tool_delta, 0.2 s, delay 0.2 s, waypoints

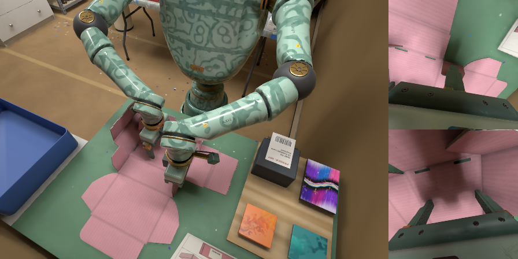R -121 640 395, 0 100 0, 40 0 92, 100. L -34 587 238, -2 100 -6, -30 -7 -95, 0. Base. Camera 1474, 1 81 58, 100 -1 0

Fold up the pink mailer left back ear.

R500500512500500501501 L457496520484465508500 B500500500
